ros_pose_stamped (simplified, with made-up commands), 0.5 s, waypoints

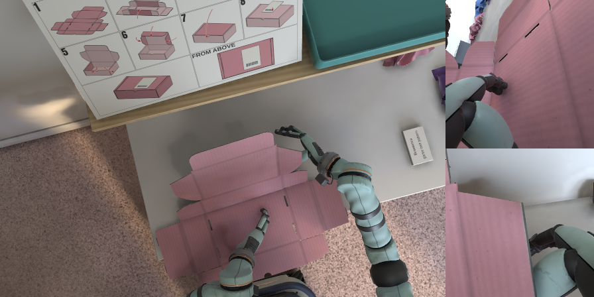R 706 -120 87, 10 83 -55, 98 -18 -8, 81, tips 8 -7 104, 18 88 105, 3 90 105. L 514 15 -1, 24 14 -96, -59 81 -3, 81, tips 18 30 90, 16 -110 89, 3 -111 90. Base. Camera 647 51 1184, 9 -2 -100, -25 -97 0
right_pose: {position: {x: 0.7059, y: -0.1204, z: 0.0872}, orientation: {x: -0.687, y: -0.548, z: -0.341, w: 0.333}}
right_gripper: {position: 0.0806}
right_thumb: {thumb_x: 0.0079, thumb_y: -0.0071, thumb_z: 0.1038}
right_index: {index_x: 0.0176, index_y: 0.0877, index_z: 0.1047}
right_middle: {middle_x: 0.0033, middle_y: 0.0897, middle_z: 0.1052}
left_pose: {position: {x: 0.5142, y: 0.0145, z: -0.0007}, orientation: {x: -0.309, y: 0.941, z: 0.030, w: 0.138}}
left_gripper: {position: 0.0806}
left_thumb: {thumb_x: 0.0183, thumb_y: 0.0300, thumb_z: 0.0899}
left_index: {index_x: 0.0160, index_y: -0.1101, index_z: 0.0891}
left_middle: {middle_x: 0.0030, middle_y: -0.1111, middle_z: 0.0899}
base: {forward: 0.0000, left: 0.0000, turn_left: 0.000}

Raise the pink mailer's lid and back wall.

right_pose: {position: {x: 0.6092, y: -0.1173, z: 0.0906}, orientation: {x: -0.686, y: -0.550, z: -0.312, w: 0.360}}
right_thumb: {thumb_x: 0.0178, thumb_y: -0.0143, thumb_z: 0.1020}
right_index: {index_x: 0.0176, index_y: 0.0891, index_z: 0.1039}
right_middle: {middle_x: 0.0033, middle_y: 0.0898, middle_z: 0.1059}
left_pose: {position: {x: 0.5136, y: 0.0151, z: -0.0092}, orientation: {x: -0.311, y: 0.940, z: 0.047, w: 0.130}}
left_thumb: {thumb_x: 0.0163, thumb_y: 0.0294, thumb_z: 0.0907}
left_index: {index_x: 0.0211, index_y: -0.1061, index_z: 0.0932}
left_middle: {middle_x: 0.0040, middle_y: -0.1099, middle_z: 0.0911}
base: {forward: 0.0001, left: -0.0001, turn_left: 0.000}
